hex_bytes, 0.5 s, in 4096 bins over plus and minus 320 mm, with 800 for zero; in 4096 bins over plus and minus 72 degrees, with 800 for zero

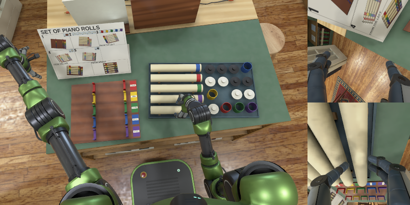R 122 1132 321, -31 95 7, 0 7 -100, 45, tips 0 -32 145, 12 30 147, -12 30 147. L -606 998 516, -14 87 47, 36 49 -79, 126, tips 0 75 145, 12 -74 147, -12 -74 147. Base. Camera 1194, 0 95 30, 100 0 0

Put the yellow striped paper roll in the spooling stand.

816804849800800800D068008487F48007C37F48007C47F3800800800800800800000800800800800800800800800800800800800
